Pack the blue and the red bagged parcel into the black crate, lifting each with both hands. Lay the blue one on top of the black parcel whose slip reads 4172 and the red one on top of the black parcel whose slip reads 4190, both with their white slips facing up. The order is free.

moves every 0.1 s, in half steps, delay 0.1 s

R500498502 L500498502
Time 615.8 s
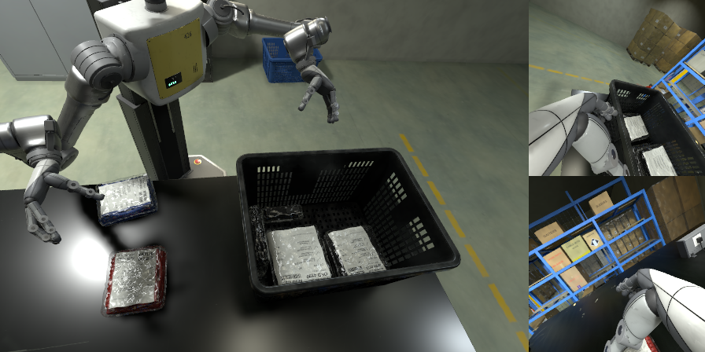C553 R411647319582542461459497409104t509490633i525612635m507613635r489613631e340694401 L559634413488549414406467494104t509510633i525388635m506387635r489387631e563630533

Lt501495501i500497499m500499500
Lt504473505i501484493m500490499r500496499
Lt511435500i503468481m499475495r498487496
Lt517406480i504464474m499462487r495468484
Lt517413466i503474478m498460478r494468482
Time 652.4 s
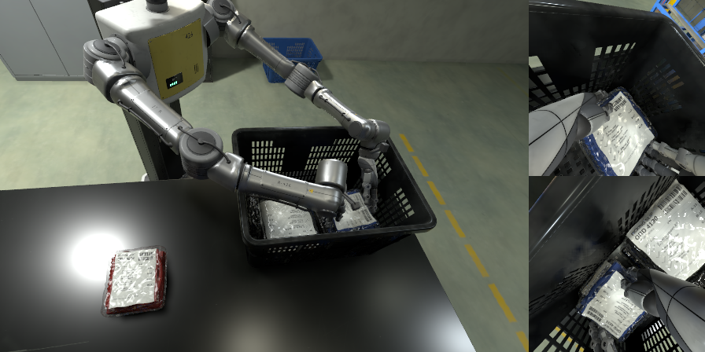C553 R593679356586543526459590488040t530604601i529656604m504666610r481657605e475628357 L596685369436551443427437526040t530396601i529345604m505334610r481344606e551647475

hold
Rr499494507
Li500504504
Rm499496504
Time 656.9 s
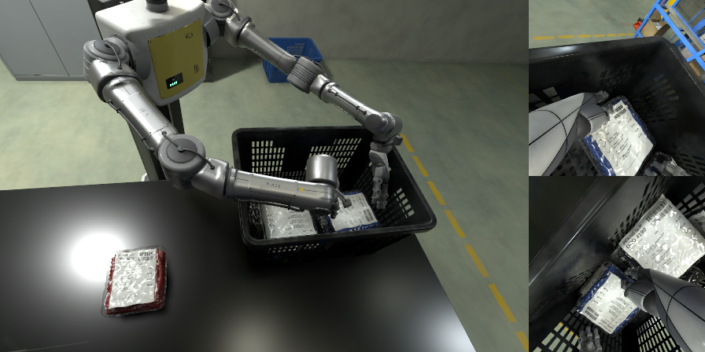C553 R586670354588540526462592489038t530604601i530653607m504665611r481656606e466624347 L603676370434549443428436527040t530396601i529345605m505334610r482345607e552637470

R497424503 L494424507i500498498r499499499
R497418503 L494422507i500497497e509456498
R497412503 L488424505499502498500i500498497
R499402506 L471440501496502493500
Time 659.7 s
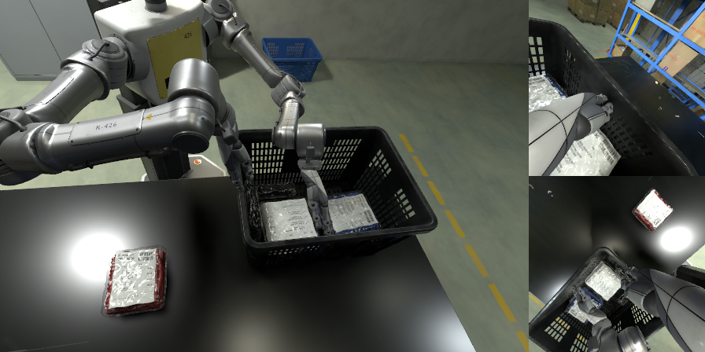C553 R514613343588539526462592489040t530604601i529655605m505665610r481656605e401595325 L541662330445556438416463540038t530396601i521348609m505334610r481343605e539651458

R432502485 L514502444i508497496
R431500489 L514500444500502502500i508497496
R436498491 L511500447i509497496
R446496493 L509500453i510497495
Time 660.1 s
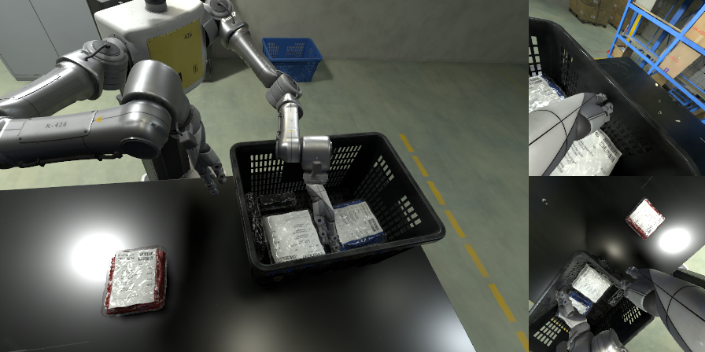C553 R499613340588540526462592489040t530604601i529655605m505665610r481656605e384594327 L545662319446556437416463539040t530396601i522346606m504334610r481343605e533644447

R458498494 L506500458i511498496
R468500494 L504500468i513498495e455446450
R478500497 L502500476i512497494e457446459
R484498500 L502498484i512498494e456450461
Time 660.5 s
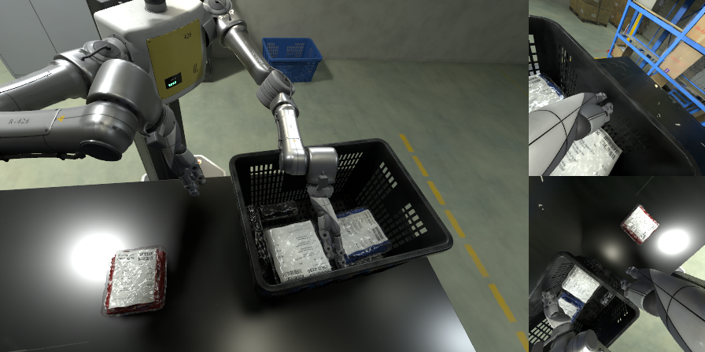C553 R490613338588540526462592489040t530604601i529655605m505665610r481656605e374592330 L547663310446556437416462538041t530396601i525344604m505334610r481343605e524634437

R487498501 L500494490i513497493e458456469
R487498501 Li513498493e477472484
R486498499 L496488507i513499494
R484498500 L493482519i513500496
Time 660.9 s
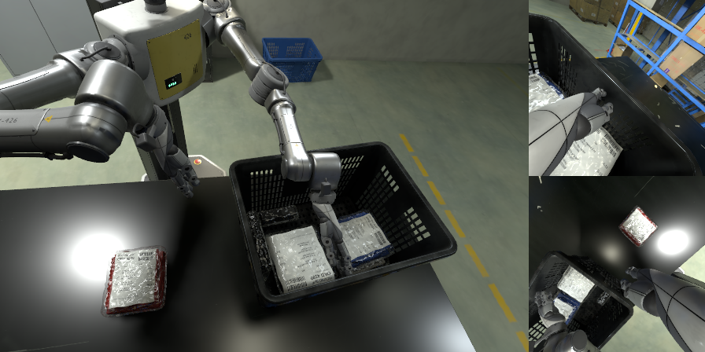C553 R487613337588540526462592489040t530604601i529655605m505665610r481656605e371592331 L548663306446556437416461538042t530396601i527342599m505334610r481343605e517626431

R481498502 L493474529i512501499
R483498502 L492454535i507501502e558502543
R485498501 L492430535i494502506
L491412527i491502507
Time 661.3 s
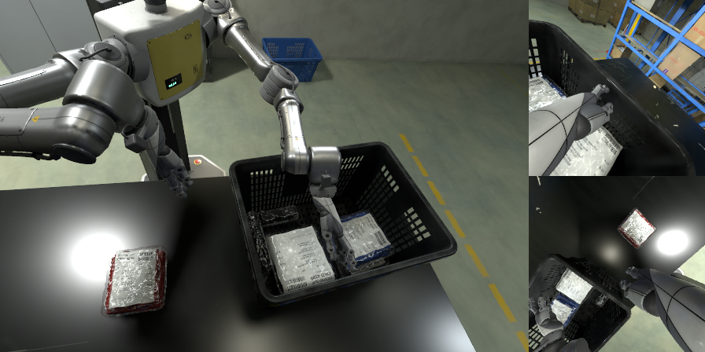C553 R483613336588540526462592489040t530604601i529655605m505665610r481656605e367590333 L547658310446556437416462539042t530396601i540342596m505334610r481343605e528629439

L493410519i491502505
L497420512i494502504
L498438508i497502503
L499466506i498501502
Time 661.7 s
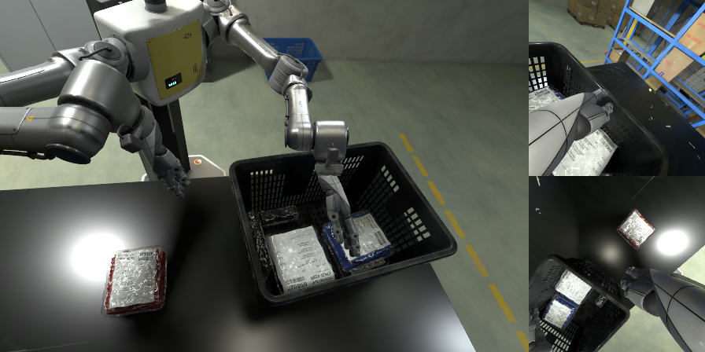C553 R482613336588540526462592489040t530604601i529655605m505665610r481656605e366590334 L546641313445556438416463540041t530396601i531344602m505334610r481343605e533622442

L499486506
hold
hold
R479510493501500502500 L476486498501504502500
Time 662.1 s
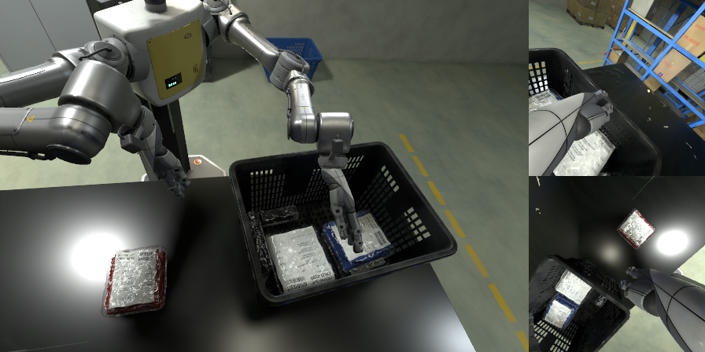C553 R482613336588540526462592489040t530604601i529655605m505665610r481656605e366590333 L546636313445556438416462540040t530396601i529345604m505334610r481343605e533619442

R458524479503500505500 L452474493502506507500
R438536467505500505500 L425460486503510511500
R429544460505500505500 L409456484504512515500
R430550456504500507500 L399460484506514516500
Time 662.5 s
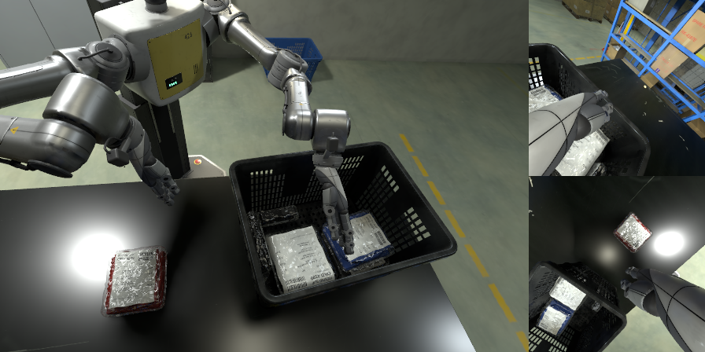C553 R475618332587541527459591491040t530604601i529655605m505665610r481656605e359588337 L537632311440554441420458543040t530396601i529345604m505334610r481343605e530616439

R436550458504500509500 L397466485506512516500
R443550462502498509500 L394476487506512516500e451470472
R449548465500500508500 L391486490506512518500e460466478
R451550465500500508500 L390494494504512515500e467466482
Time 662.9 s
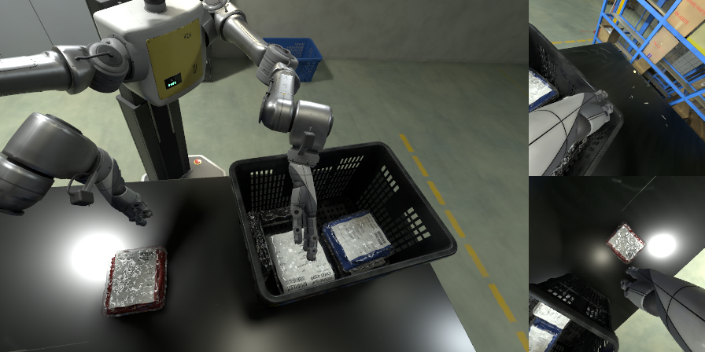C553 R461629323584545529455589494040t530604601i529655605m505665610r481656605e351585343 L515625307429549449430447547040t530396601i529345604m505334610r481343605e521610433

R454550468501500506500 L389504498504510515500e471472483
R460548472497502505500 L391516500505508514500e474474488
R462550477494502507500 L392526503503508513500e478474490
R464554479494502507500 L395538508503508513500e478478490
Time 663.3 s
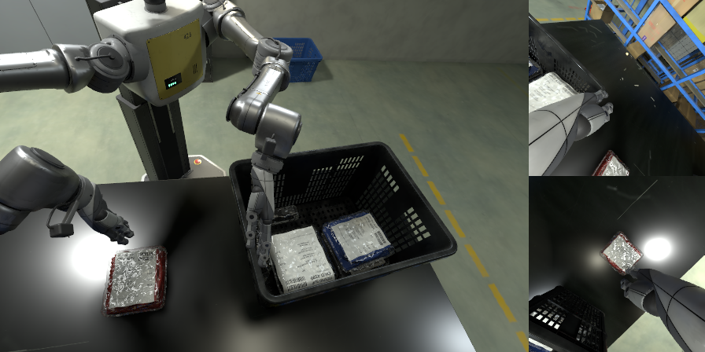C553 R452640315582549529451587494040t530604601i529655605m505665610r481656605e348584346 L492626305420542457440437550040t530396601i529345604m505334610r481343605e517604431

R466554479495502505500 L401548511503506513500e478482490
R465556483493502504500 L406560514503504511500e478490490
R464556485491504504500 L411568518502504511500e482504491
R464558489491504504500 L419574521500504508500
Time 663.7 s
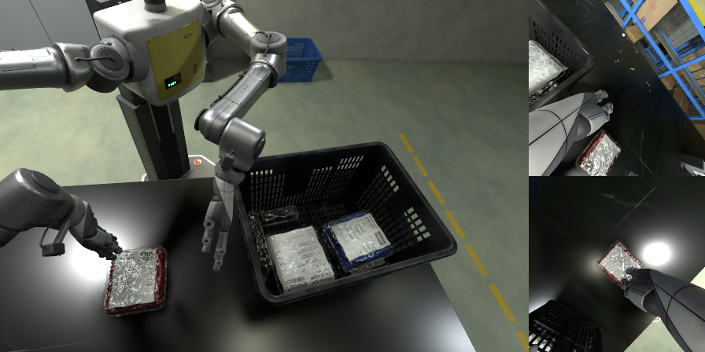C553 R444652310581553526448585491040t530604601i529655605m505665610r481656605e347583347 L470636307415535461448431551040t530396601i529345604m505334610r481343605e514600429

R464560489491504504500 L424580525500502508500
R461562491489504503500 L431588529500502508500
R457564492489504503500 L437592530501500506500
R454566495489504502500 L445594530499500506500
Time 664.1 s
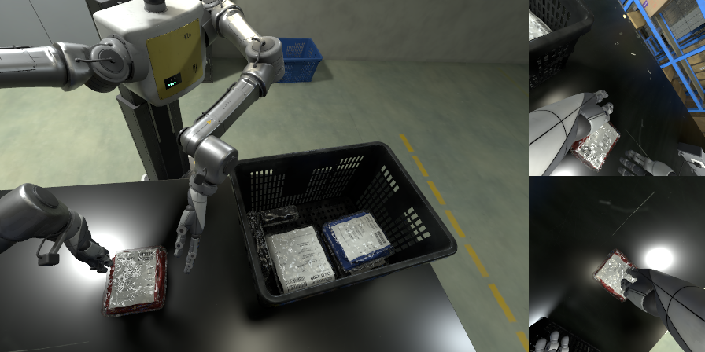C553 R437665307580556521446583486040t530604601i529655605m505665610r481656605e346582349 L454653311412529463454428552040t530396601i529345604m505334610r481343605e513605428

R452566495487504501500e500500500 L451598533499500506500e493562494
R450566494487504501500e496508499 L459600535499498506500e502590500
R450564496489504502500 L465596535e506614510
R457556498489504502500 L472582530499498504500e503610513
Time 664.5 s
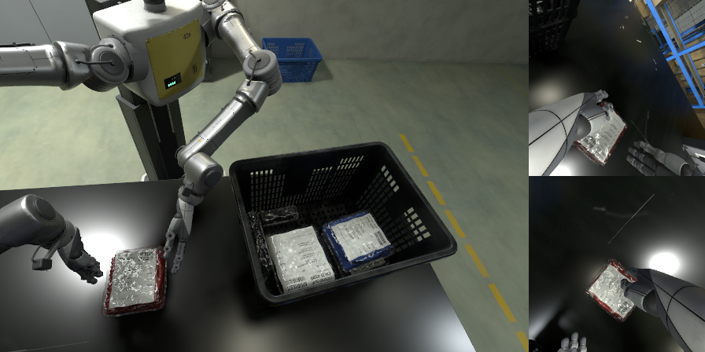C553 R427680304580558514445581481040t530604601i529655605m505665610r481656605e345582350 L444674316411526462457426552040t530396601i529345604m505334610r481343605e513616428

R463544499491504502500 L482562524e497582512
R479522501 L489534518e496544507
R491506502 L494510509e494510501
hold
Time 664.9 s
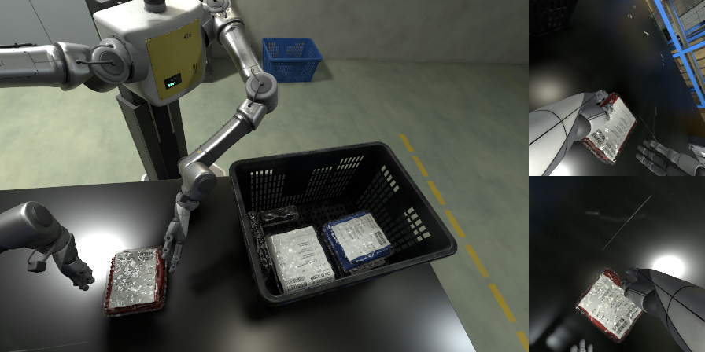C553 R420690303580559509444580478040t530604601i529655605m505665610r481656605e344583350 L439687321411524462458426552040t530396601i529345604m505334610r481343605e514634431

hold
hold
hold
R501496502 L501496504
hold
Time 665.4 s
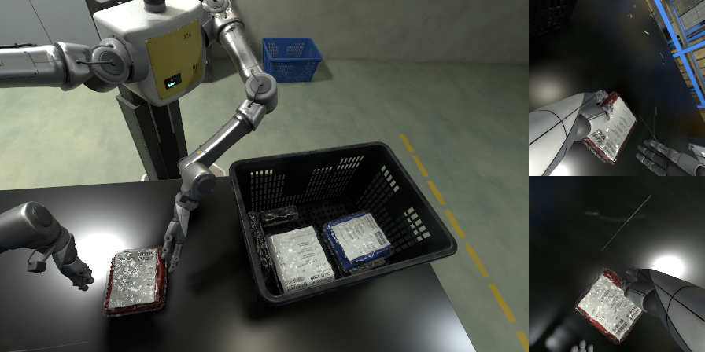C553 R419690303580559509444580478040t530604601i529655605m505665610r481656605e344583350 L439688321411524462458426552040t530396601i529345604m505334610r481343605e513634431

R501496502 L501498504
hold
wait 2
R501512504498498500500 L501512506498498501500
R503530505494496499500 L500530508495498503500
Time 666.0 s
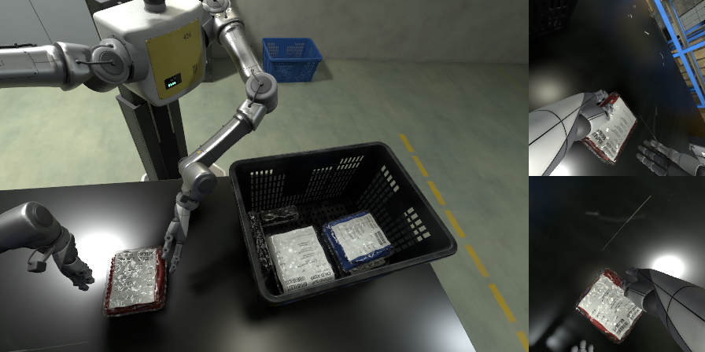C553 R420690303580559509444580478040t530604601i529655605m505665610r481656605e344583350 L440688321411524462458426552040t530396601i529345604m505334610r481343605e514634431

R505548503492494500500 L498546510495498503500
R507558504492492500500 L498556510495496503500
R509558506492492500500 L494558509497496505500
R511550507494494501500 L488552505497496505500e471554507
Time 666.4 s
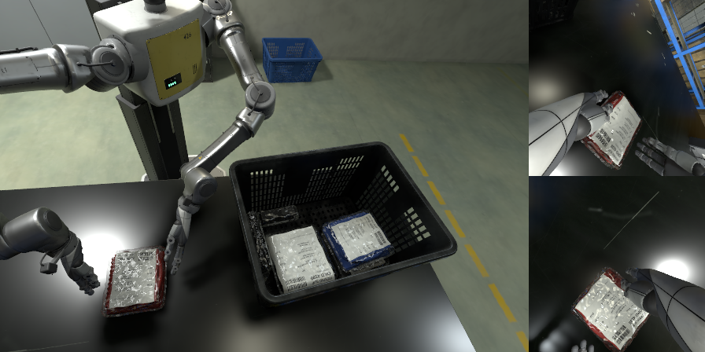C553 R421699304580559510445579472040t530604601i529655605m505665610r481656605e346588346 L439696322411521459458427553040t530396601i529345604m505334610r481343605e513646434

R520528509496496499500 L476528498
R532508512 L466508494498498500500
R536498513 L465498493
R532496512 L468498494
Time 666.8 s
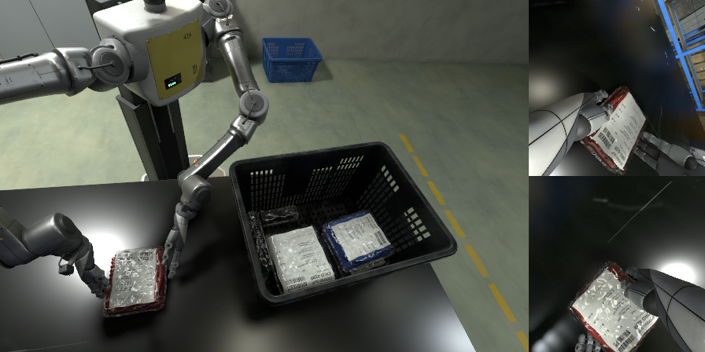C553 R425706305580559511447578468040t530604601i529656604m505665610r481656605e349594342 L435704321411518458459426554040t530396601i529345604m505334610r481343605e507654434

R526496510i500498502 L476496496
R520494509500500500500i500496504 L482494500r500501501
R515480508 L487478501m500503503
R513460505i501495506m500498503r499497503 L493460502m500504504r500503503
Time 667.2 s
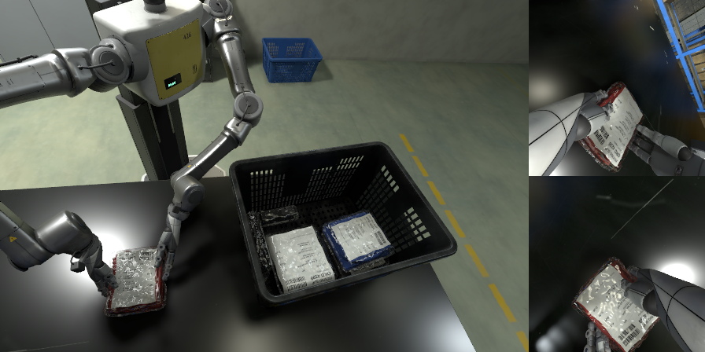C553 R429706306579560510446577467042t530604601i528658601m505667608r482658603e350595340 L431704320412520457457427553042t530396601i528344603m505332607r481342603e503655433

R516440504i501494506r499497504 L498438501i501502502m501505505
R520424501i501494507m500497504 L502424500m501505506r500504505
R525412500i501494507m500496505r499497505 L508410500i501502503m502505507r500504505
R529408499501498496500r499496505 L511406498m502505507r501505506
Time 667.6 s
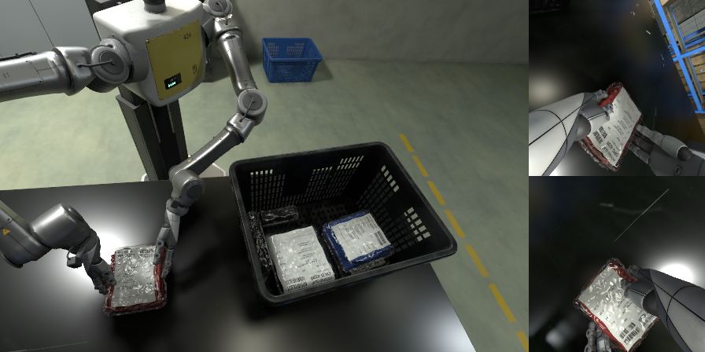C553 R431696305579561510445577467041t530604601i529656602m505668608r481658603e348590343 L433694319413521456456427552041t530396601i528345604m503332607r481342602e507649432

R529416499i501494507m500496505 L513414497m502506507r501505506e521432489
R527430498 L509428498i501502502m503506507e513442489
R520456501m500496504r499496504 L500456500m503506507r500505506e504466493
L493480502m503506507e497488495
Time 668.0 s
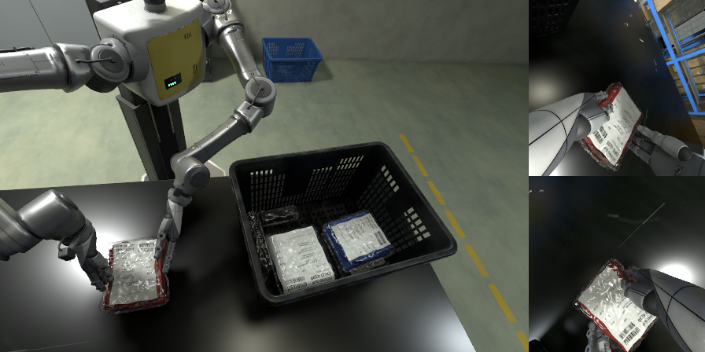C553 R435680304579561510445577467040t530604601i529655604m505666610r481657605e346585347 L437677317413521456456427552040t530396601i529345605m503333609r481343604e513637431

Le493498496
hold
Rm501497503 Lm503506506
Rr498497503 Li500501501
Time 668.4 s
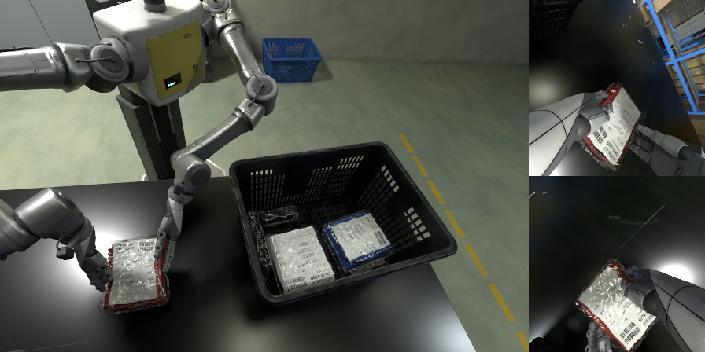C553 R436678303579561510445577467040t530604601i529655604m505665610r481656605e346584347 L437676317413521456456427552040t530396601i529345605m504334610r481343605e513636431

R509494506 L489492503
R516476504501498496500m500497503 L495474503497502505500e500466492
R524452502i500494506 L506450501i500501500m503506506e507440489
R537424501 L521424499r500505505e514422493
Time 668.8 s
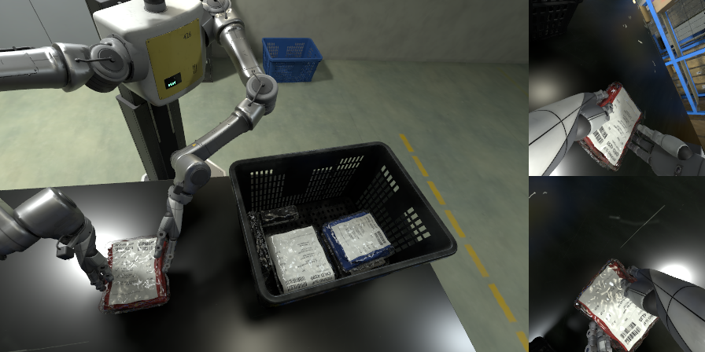C553 R436677303579561511445577467040t530604601i529655604m505665610r481657605e346584347 L438674317413520455456427552040t530396601i529345605m504334610r481343605e513633431

R548406499501496496500 L530404497m504505505e516414500
R558396498m500498503 L538394497497502505500e521424507
R566396498501496494500i500496505e512508486 L546394499r499503504e520432509
R574400501503496495500e530526470 L551398500497502503500i500501501
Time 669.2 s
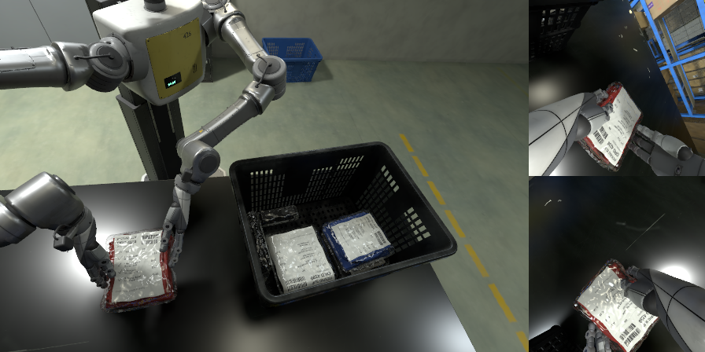C553 R444660302578561511445576466039t530604601i529654605m505665610r481657605e347583347 L446657315413520454456427552039t530396601i529346604m505335610r481344606e519617431

R577404504503496495500e540532462 L557398502497502503500r499504504
R583406506501496494500e552530455 L565406503i500501502r500504504
R588412509501494494500e565526452 L570410509497502505500m502505506
R596418513i501495505r499496504e580524449 L575416512497500505500i500500502
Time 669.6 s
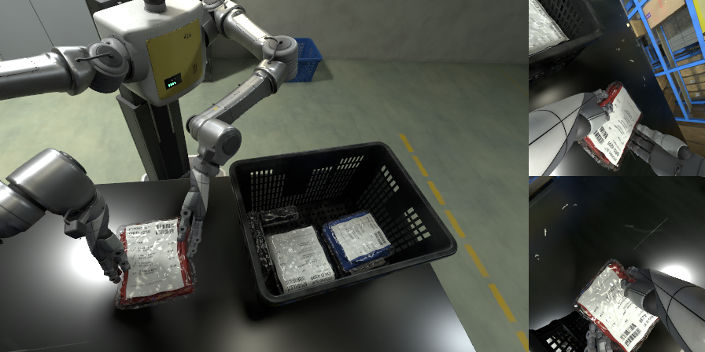C553 R456643301579561513446577465040t530604601i529655605m505666610r481657605e354588340 L457640315414520453455427551039t530396601i529346604m505335610r481344606e524604435

R601426518501496496500 L581424515i500500501m502505506
R604434521501494496500i501495505 L584432518497502505500
R607440524 L587438521497502505500
R610448529501496494500 L592448526i501500500r500503503
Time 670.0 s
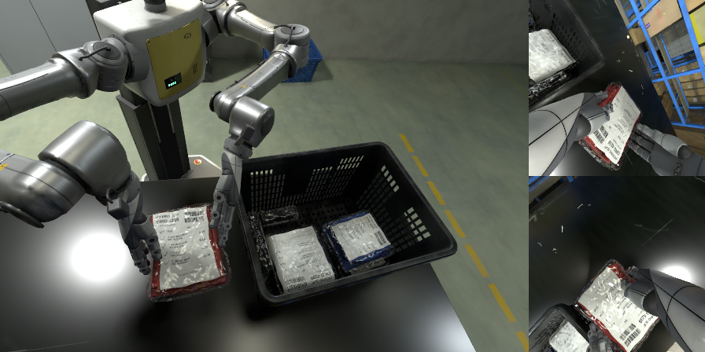C553 R477626302578561516447577464040t530604601i529655605m504666610r481656605e372592331 L478623317415519451454426550040t530396601i529345605m505334610r481344605e532598442

R611456533501496494500m501497503 L594456529497500503500
R614466538501494494500r499497504 L597464532
R616474540 L599472534495500505500i500501501
R616486540501496496500 L598484538m502506507
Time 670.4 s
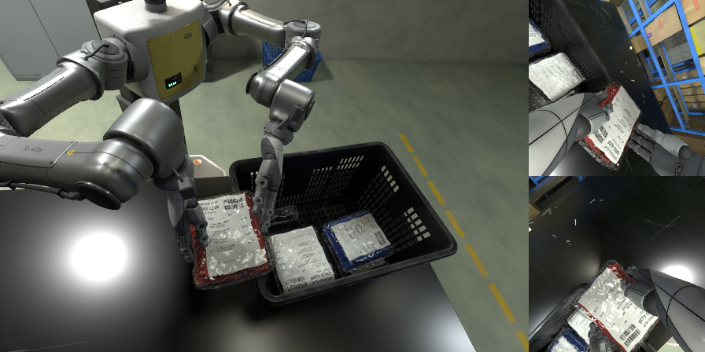C553 R499618307578560518449577462039t530604601i529655605m505665610r481656605e394593326 L500615321416519449453426549041t530396601i529344604m505334609r481344605e540597450

R615494542501496496500e608500504 L598492538m502507507e524522528
R615504544501496494500r499497503e602502510 L597504540497502503500i500501500
R610514545501496494500 L595510540497500503500i500502500r501504504
R606530546501496494500 L591526541
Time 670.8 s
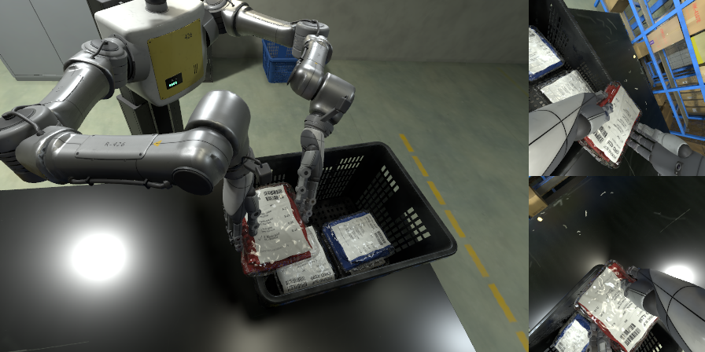C553 R522617314577560520450577461039t530604601i529655605m505665610r481656605e415592326 L523614329417518447453426548040t530396601i529345604m505334610r481344605e547600458

R603542543501496494500i501496504 L586540537497502505500m501506506r501503504
R595558540 L578558533i501501501
R584572535501498496500m500497502 L567570529i501501502
R565584528501498496500 L550580522495502503500
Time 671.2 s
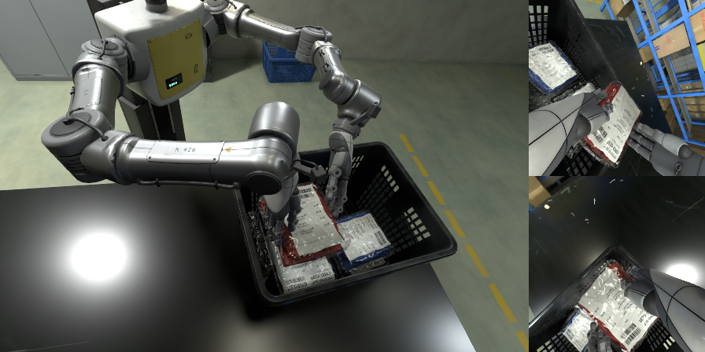C553 R543626321577560522451578460039t530604601i529655604m505665610r481657605e434596330 L543623336418518446453426547039t530396601i529346603m505335610r481343605e552608464

R549588520i500496505 L534584514i501501503
R532584514m500498503 L517582506i501502503m500505506e490550483
R520578509m500497504r498496504 L504576499i501501502
R511572505m500497504 L495568497497504503500
